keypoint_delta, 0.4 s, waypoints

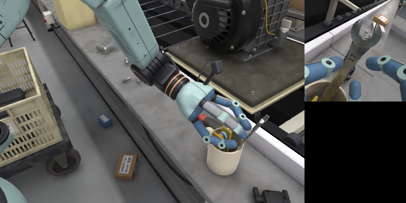R 152 368 322, 71 32 -63, -68 7 -73, 36, tips 0 -28 146, 22 13 147, -22 12 146. Camera 521, -5 64 77, 100 7 0

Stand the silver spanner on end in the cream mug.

R496500504513499514487501486t500490500i510506500m489506500
